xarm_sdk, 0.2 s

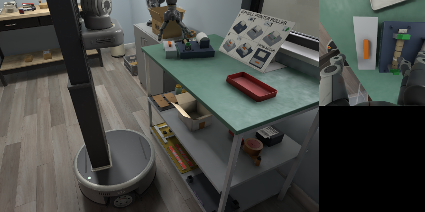R 526 224 1006, 3 0 -100, 97 -25 3, 150, tips 0 -88 177, 30 123 158, 0 86 179, -30 124 158. Base. Camera 33 -1204 1478, 21 79 -57, 96 -28 -3
arm.set_servo_cartesian([525.8, 223.7, 1005.5, 178.1, -0.2, 75.7])
arm.set_gripper_position(840)
arm.move_thumb(0.0, -88.2, 176.6)
arm.move_index(30.3, 123.2, 158.4)
arm.move_middle(0.0, 85.5, 178.8)
arm.move_ring(-30.3, 123.7, 157.9)
base.move(0.0, 0.0, 0.0)

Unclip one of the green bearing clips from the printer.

arm.set_servo_cartesian([531.3, 218.0, 1014.4, 177.6, -0.3, 68.7])
arm.set_gripper_position(739)
arm.move_thumb(0.0, -78.2, 175.6)
arm.move_index(30.3, 125.1, 157.0)
arm.move_middle(0.0, 75.5, 177.8)
arm.move_ring(-30.3, 124.8, 157.4)
